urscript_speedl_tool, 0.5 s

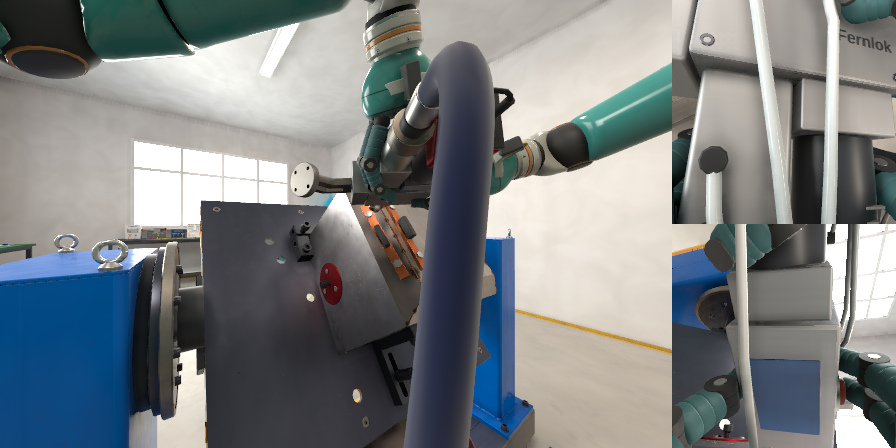R 139 -67 390, -96 23 17, -20 -97 14, 54, tips 0 -29 146, 12 39 146, -12 46 146. L 104 -56 306, 26 88 40, 96 -29 0, 71, tips 0 51 144, 12 -39 146, -12 -35 145. Base. Head 3 0. Camera 1097, 0 0 100, 100 0 0

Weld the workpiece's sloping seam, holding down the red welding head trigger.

speedl(in_tool([0.006, -0.020, -0.004, 0.00, 0.00, 0.00]), a=5) # right
rq_move(175) # right
set_thumb([0.000, 0.000, 0.000]) # right
set_index([0.000, 0.000, 0.000]) # right
set_middle([0.000, 0.000, 0.000]) # right
speedl(in_tool([-0.016, 0.002, 0.012, 0.00, 0.00, 0.00]), a=5) # left
rq_move(141) # left
set_thumb([0.000, 0.000, 0.000]) # left
set_index([0.000, 0.000, 0.000]) # left
set_middle([0.000, 0.000, 0.000]) # left
set_base([0.000, 0.000, 0.000])
set_head([0.00, 0.00])
